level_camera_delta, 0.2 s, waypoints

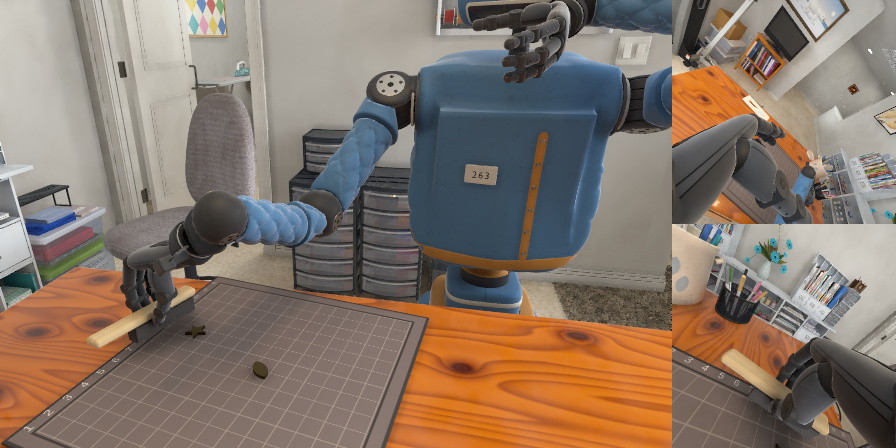R -295 381 599, -22 98 3, -86 -21 47, 21, tips 17 23 124, 25 60 125, 6 60 125, -14 61 121. L 233 -3 712, -98 19 -7, -13 -32 94, 96, tips 17 13 122, 29 -106 123, 6 -107 125, -18 -107 121. Camera 443, 0 37 93, 100 1 0

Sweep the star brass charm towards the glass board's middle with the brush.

R505516498500500500486t503529491i499485494m500490496r500498499 L501500500500500500500
